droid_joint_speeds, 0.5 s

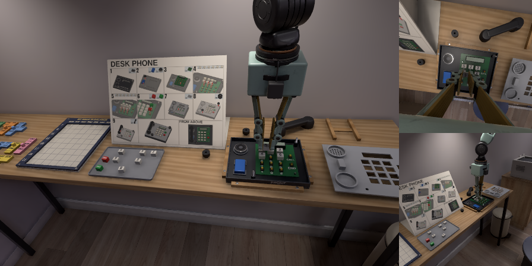R joints 57 43 112 1 25 32, 429 -602 89, 2 -1 -100, -100 0 -2, 17. Torso joints 158. Camera 480 -83 520, 21 -77 -61, -98 -18 -11

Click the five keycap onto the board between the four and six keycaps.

[0.03, 0.02, 0.04, 0.00, -0.06, -0.03, 0.93, 0.000]
